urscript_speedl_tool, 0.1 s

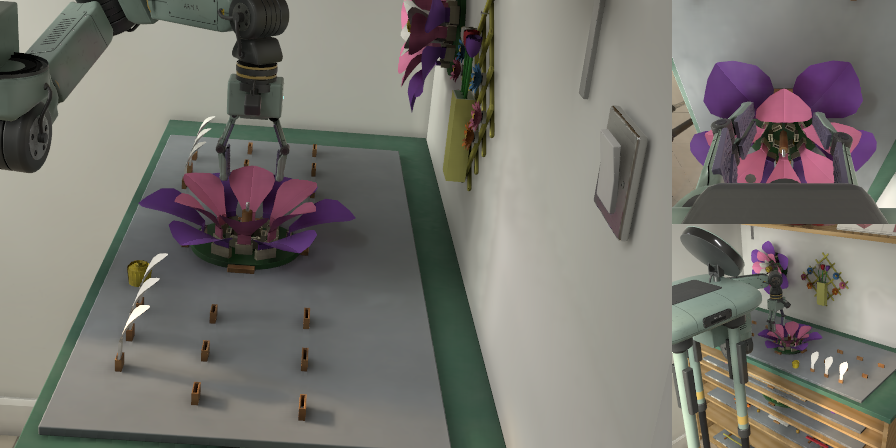R -88 583 1595, 1 100 -1, 100 -1 0, 74. Base. Camera 695, 3 39 92, 100 -8 0

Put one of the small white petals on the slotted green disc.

speedl(in_tool([0.001, 0.001, -0.041, 0.00, 0.00, 0.00]), a=5)
rq_move(98)
set_base([0.000, 0.000, 0.00])
